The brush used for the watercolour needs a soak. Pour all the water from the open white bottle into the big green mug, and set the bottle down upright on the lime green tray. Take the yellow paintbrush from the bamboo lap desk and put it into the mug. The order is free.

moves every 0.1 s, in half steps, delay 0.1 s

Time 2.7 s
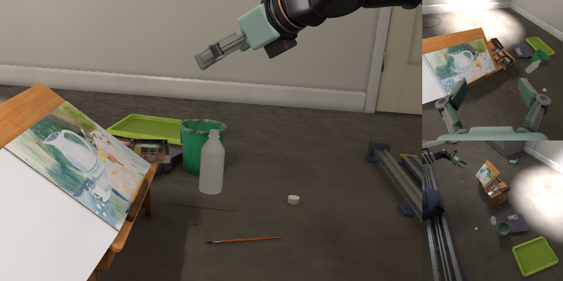C518 R509536467439553559559481578096e569503437

hold
R500506500
R500520500e500520500
R500538500e500538500
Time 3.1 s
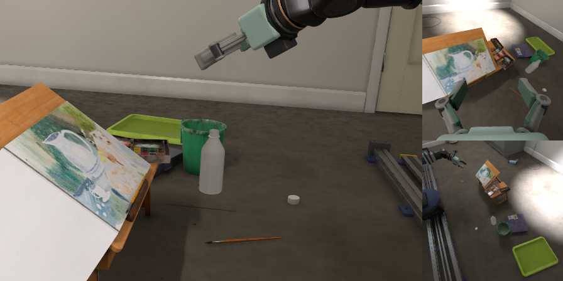C518 R509537467439553559559481578096e569504437

R500554500e500554500
R500560500e500560500
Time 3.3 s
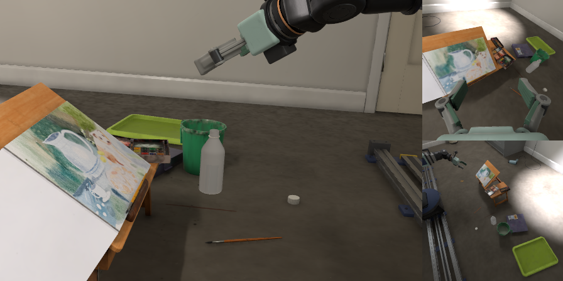C518 R509540467439553559559481578096e569508437

R500560500e500560500
R500552500e500552500
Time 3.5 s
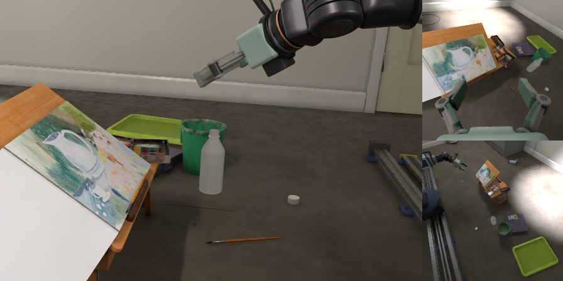C518 R509544467439553559559481578096e569511437

R500534500e500536500
hold
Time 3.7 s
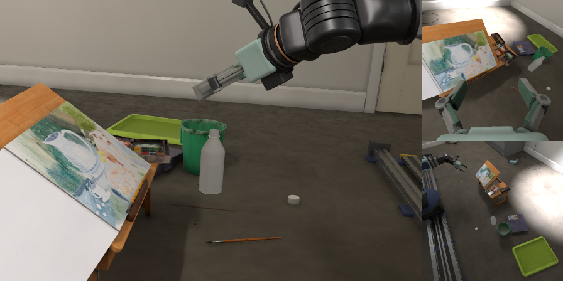C518 R509549467439553559559481578096e569516437

hold
hold
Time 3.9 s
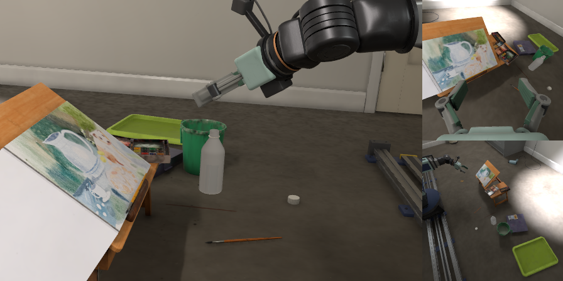C518 R509551467439553559559481578096e569518437

hold
R485506507494502504500
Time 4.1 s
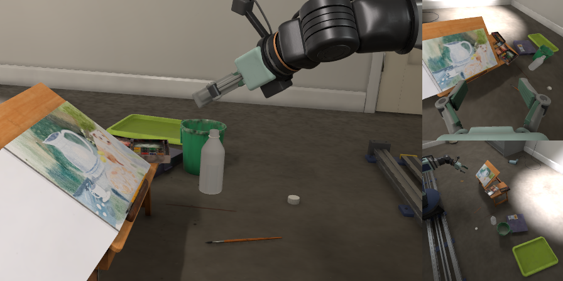C518 R509551467439553559559481578096e569518437

R467510515483504511500
R445516529469506520500
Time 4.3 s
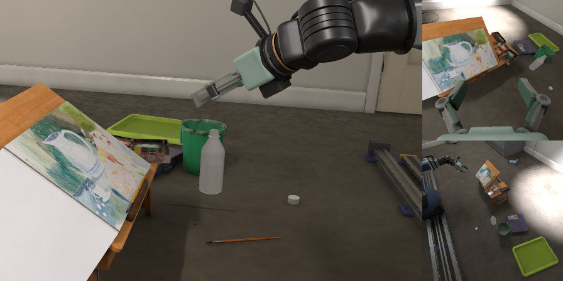C518 R507552468438554558560485578096e567518438

R430522538454510528500
R422524544441514533500
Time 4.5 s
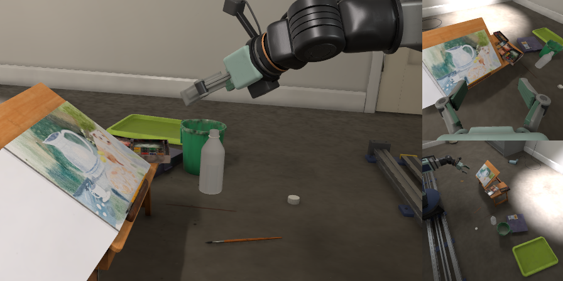C518 R503553470436555554562494578096e565518440

R421526545434516535495
R427526548430518534500
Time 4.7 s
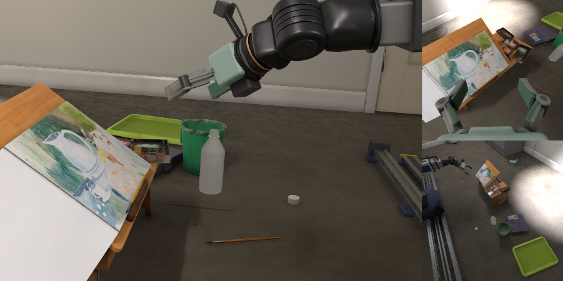C518 R497555474433558547565514575096e561519446

R433528548429518531486
R443530551426520528500
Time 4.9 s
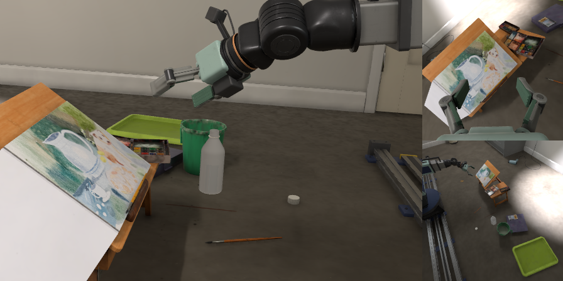C518 R491558478430560539566535566088e556520453

R455534554424520525490
R487538553423520523500
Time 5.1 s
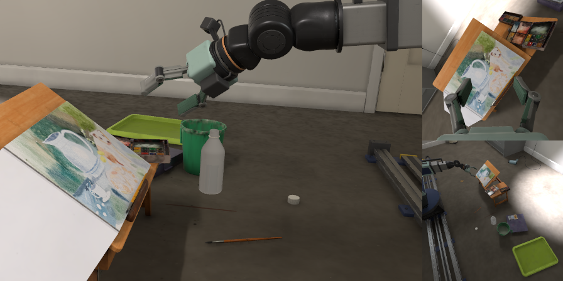C518 R485561483426561527566558548073e552523464

R522542549423520518486
R562548540422520514500
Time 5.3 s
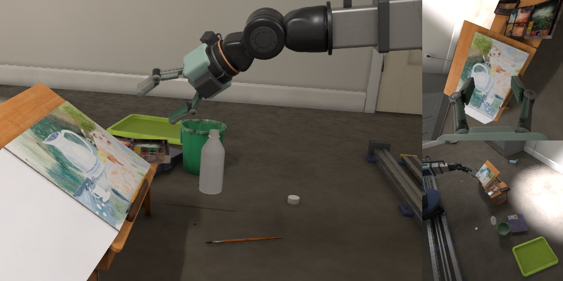C518 R485565488424562518564571530062e553525472

R584554531426520511482
R566578522447514506500
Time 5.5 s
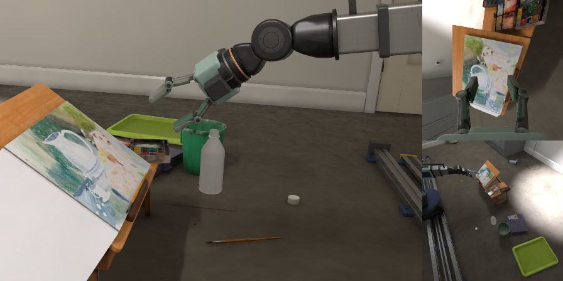C518 R492569491422562508563577510048e560529479

R531600520471508504492
R490604515
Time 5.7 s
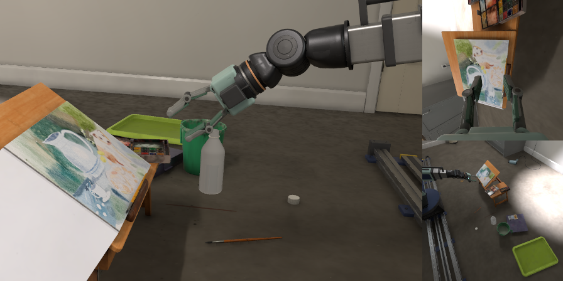C518 R496577492421561504561579499040e564535482

R466590511
R459566506
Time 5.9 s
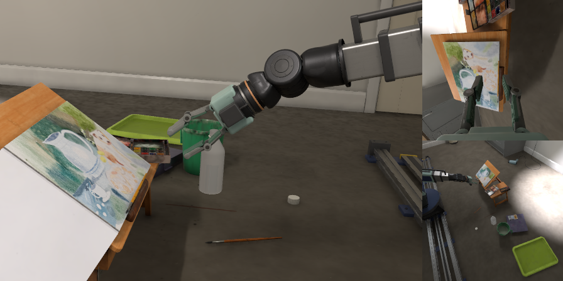C518 R494585493421561503561579498040e561542484

R463546503
R477528500
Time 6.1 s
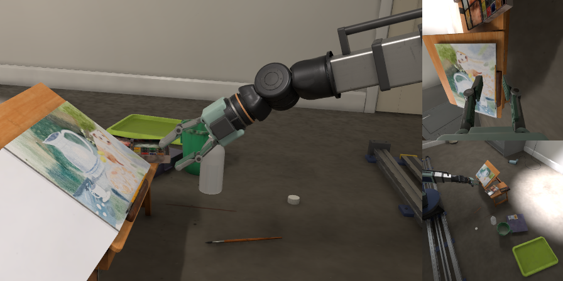C518 R491589494421561503561579498040e559545484

hold
hold
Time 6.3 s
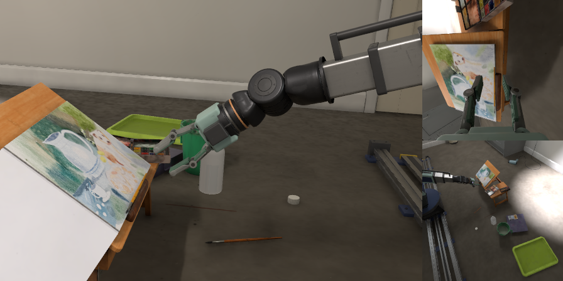C518 R489591494421561503561579498040e556548485

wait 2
R497500501500500500494
R495504502
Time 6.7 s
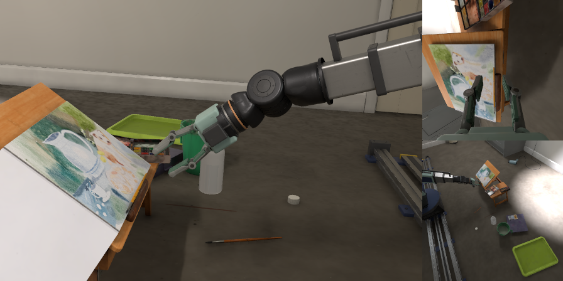C518 R489591494421561503561579498040e556548485

R492508504500500500489
R490510503
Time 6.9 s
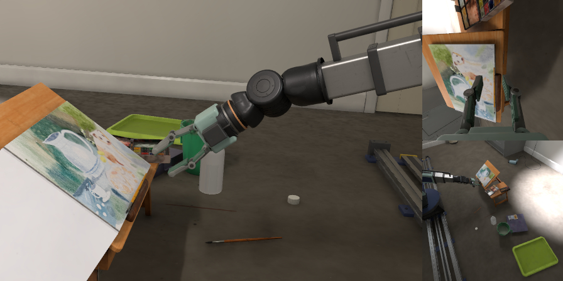C518 R489592494421561503561579498036e556548485

R490510503500500500495
R489510502
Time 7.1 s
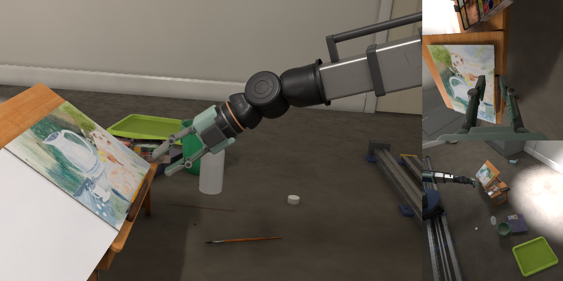C518 R488592494421561503561579498029e555549485

R490510503500500500495
R490510503
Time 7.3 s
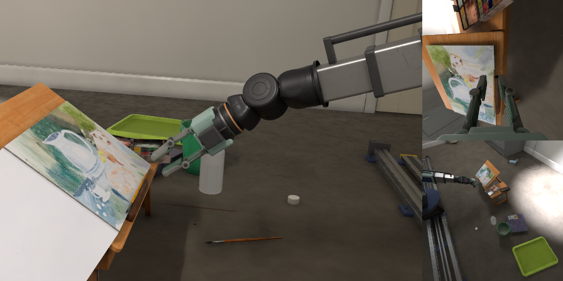C518 R487593494421561503561579498021e554550485

R490510503500500500497
R490510503
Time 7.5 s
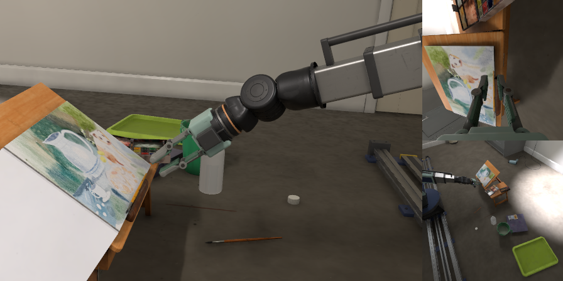C518 R486594495421561503561579498017e553551486

R490510503
R491510501
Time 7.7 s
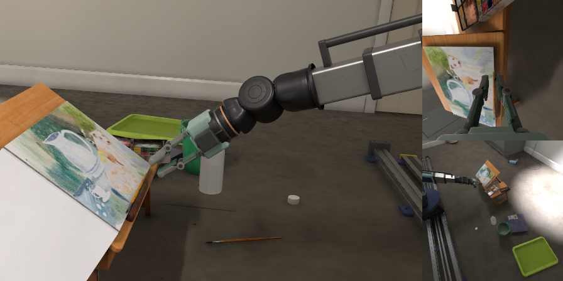C518 R485595495421561503561579498016e552551486

R489510500
R489510500
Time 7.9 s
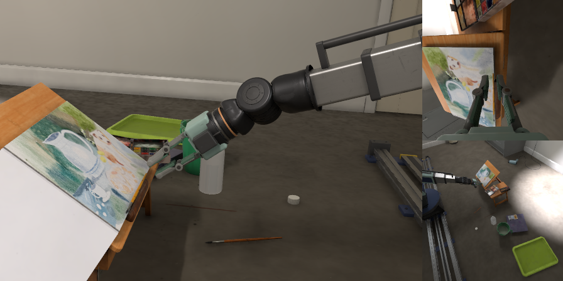C518 R484596495421561503561579498016e551552486

R489510502
R489510500
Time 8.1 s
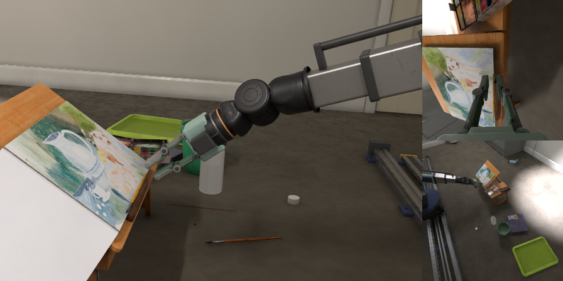C518 R484597495421561503561579498016e551552486

R489510500
R489508500
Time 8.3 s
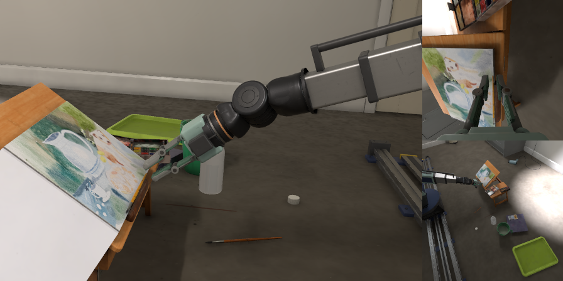C518 R483597495421561503561579498016e550553486

R489508500
R491506501
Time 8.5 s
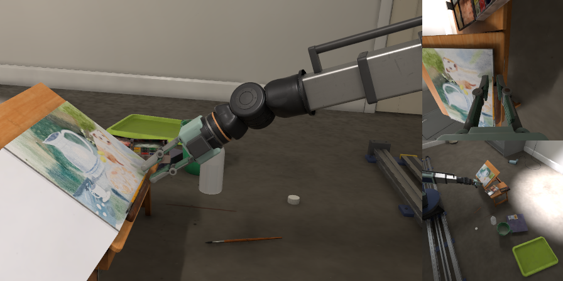C518 R482598495421561503561579498016e549554486

R494506500
R494504500
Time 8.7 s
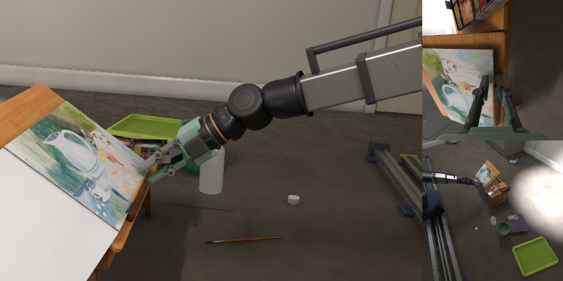C518 R481599495421561503561579498016e548555486

R494504500
R494504500
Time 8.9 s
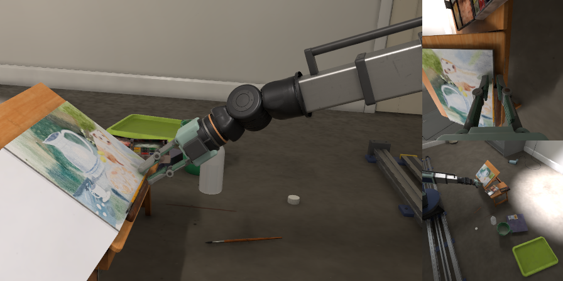C518 R480599495421561503561579498016e548555486

R500500500
hold
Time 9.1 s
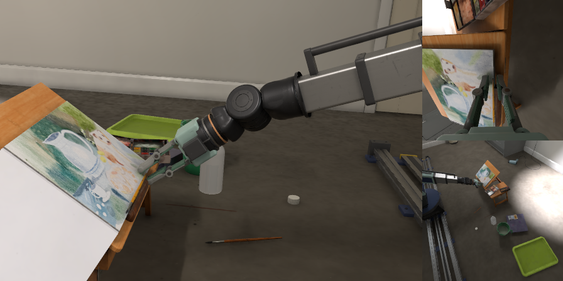C518 R480599495421561503561579498016e547555486

hold
hold
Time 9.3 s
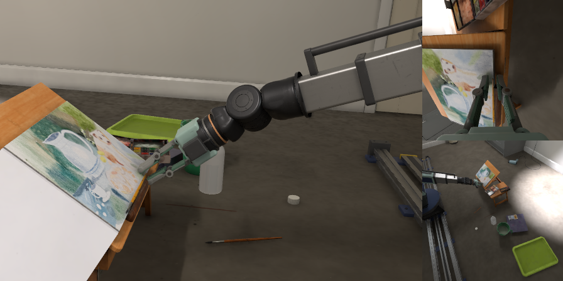C518 R480599495421561503561579498016e548555486

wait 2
R500500500500500500484
hold
R498502499
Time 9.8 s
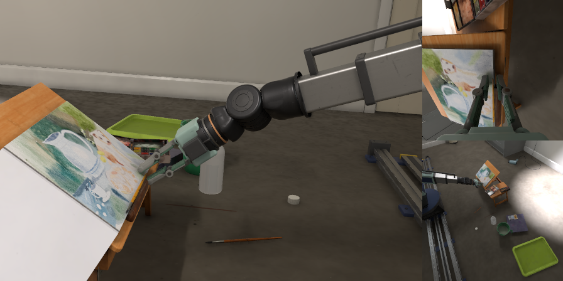C518 R480599495421561503561579498016e548555486

hold
hold
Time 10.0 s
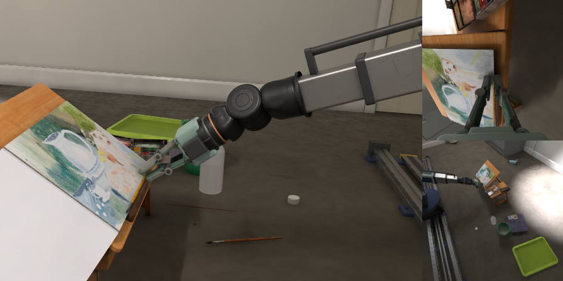C518 R481599495421561503561579497003e548555486

R497504501
hold
hold
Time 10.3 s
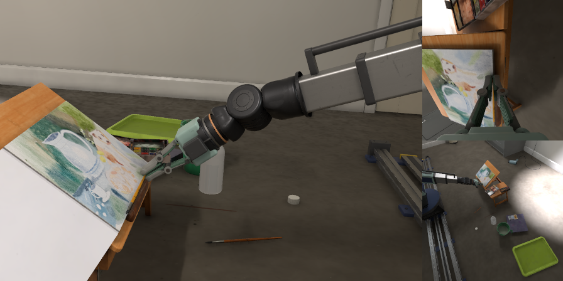C518 R481599495421561503561579497002e548555486

R500502500
R504494500
R513482500
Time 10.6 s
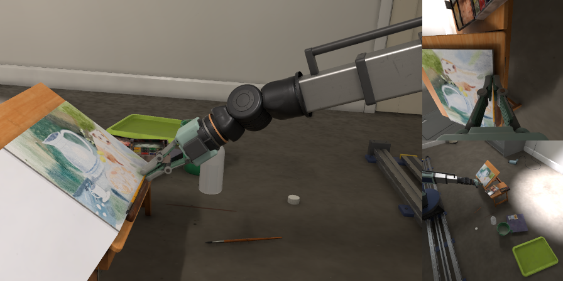C518 R481599495421561504561579497002e548555486

R523460500
R534438500503500499500
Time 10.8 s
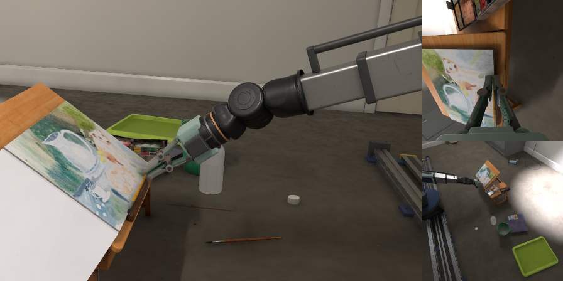C518 R482597495421561503561579497002e548554486

R541414498510498495500
R545394500518498492500
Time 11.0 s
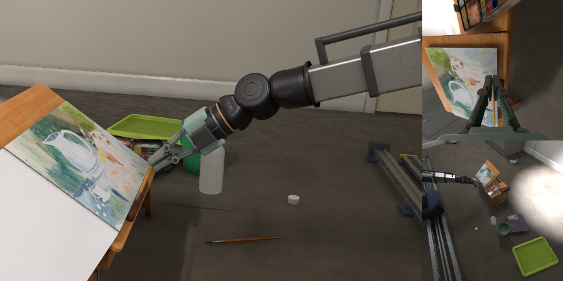C518 R486590495422562504562578499002e553546485

R545384500528496489500
R545384500535494487500
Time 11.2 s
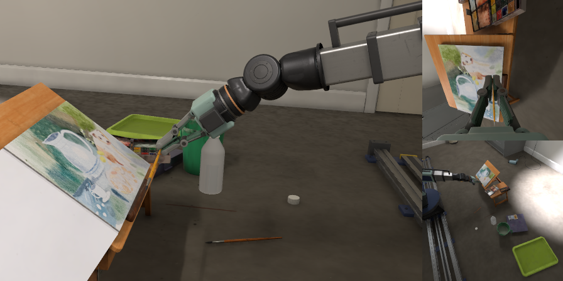C518 R489583495423564507564577503002e554542485

R540392500539494487500
R535408502539494487500
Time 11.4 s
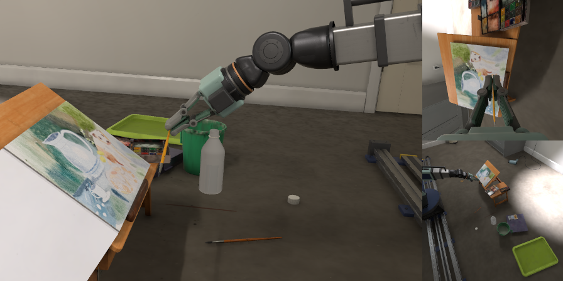C518 R493570495426566513567572515002e559528480

R526430503535496487500
R518454503527496491500
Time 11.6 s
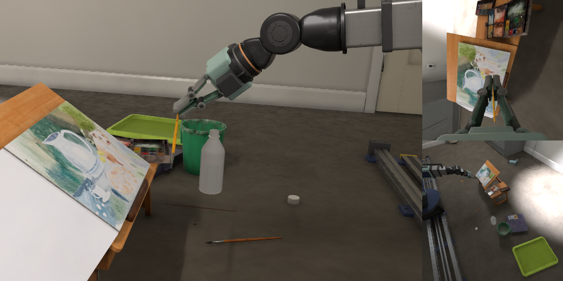C518 R496564495428567519570568524002e560522478

R510474502
hold
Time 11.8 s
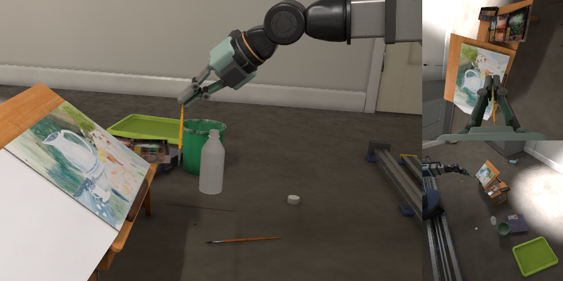C518 R497561495430567522571565528002e561520477

R500498500503500499500
hold
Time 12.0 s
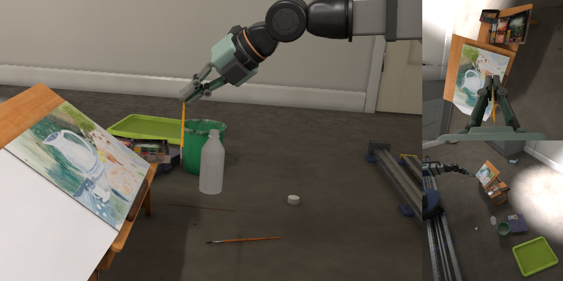C518 R497560495430567523571564529002e561519476

hold
R501500498
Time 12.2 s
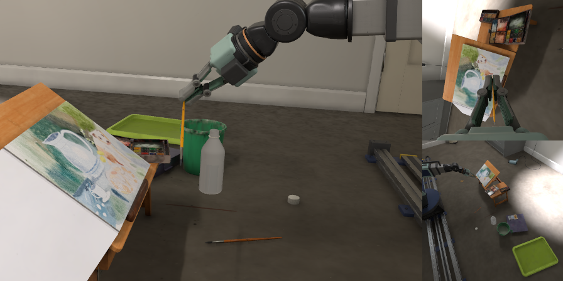C518 R497560495430567524571564529002e561519476

B500497499
B500490497
B500480493
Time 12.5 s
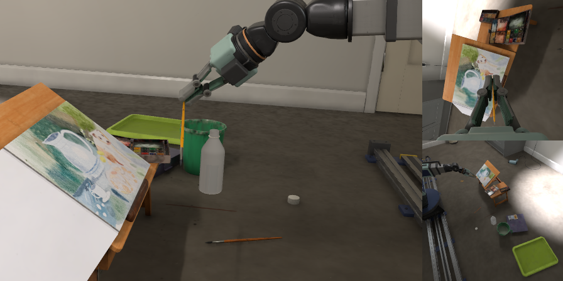C518 R497560496430567524571564529002e561519478

B500470490
B500462488
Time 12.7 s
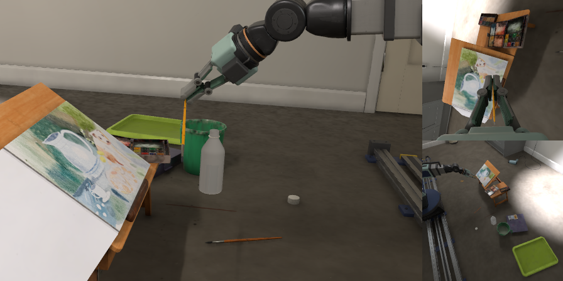C518 R498560504430567525572564528002e562519486

B501455485
B502448483
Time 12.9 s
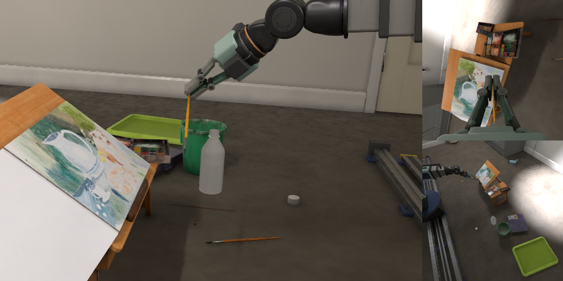C518 R499560513431567525572564527002e562519491

B502442481
B503438480
